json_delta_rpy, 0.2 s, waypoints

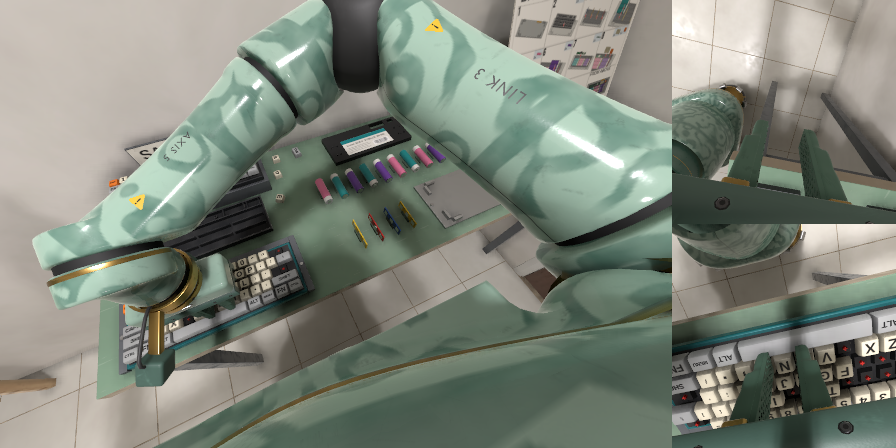R 322 115 43, 0 0 -100, -1 100 0, 22. L 340 452 121, 0 0 -100, 100 1 0, 30. Base. Head -24 60. Camera 177 -26 441, 46 -20 -87, -40 -92 0

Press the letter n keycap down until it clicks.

{"right": {"position": {"x": 3.5, "y": -0.1, "z": 2.6}, "rotation": {"roll": 0.0, "pitch": 0.0, "yaw": -0.1}, "grip": 0.29}, "left": {"position": {"x": 0.1, "y": -0.1, "z": 0.0}}, "head": {"pan": 0.0, "tilt": -0.1}}
